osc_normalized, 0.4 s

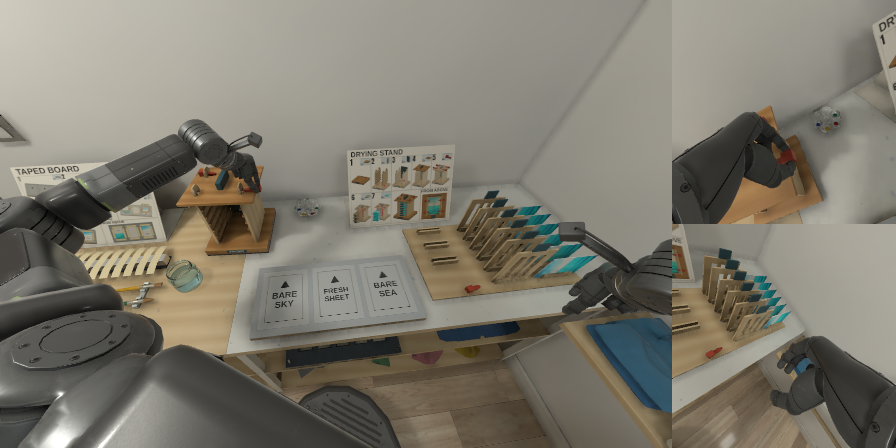R 416 -310 265, 0 0 -100, 83 -56 0, 34, tips 14 22 125, 23 71 125, 6 71 126, -10 40 66, -21 39 60. L 487 476 258, 7 -16 -98, -88 -48 1, 6, tips 15 -30 124, 16 -58 125, 6 -45 63, -10 -43 56, -22 -42 51. Base. Head 23 46. Camera 65 32 670, 64 27 -72, 39 -92 0

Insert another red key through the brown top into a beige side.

[0.000, 0.000, 0.000, 0.000, 0.000, 0.000, 0.29, 0.000, 0.000, 0.000, 0.000, 0.000, 0.000, 0.000, 0.000, 0.000, 0.000, 0.000, 0.000, 0.000, 0.000, 0.000, -0.026, 0.055, -0.009, -0.001, 0.001, 0.014, 1.00, 0.000, 0.000, 0.000, 0.000, 0.000, 0.000, 0.000, 0.000, 0.000, 0.000, 0.000, 0.000, 0.000, 0.000, 0.000, 0.000, 0.000, 0.000, 0.000, 0.000]
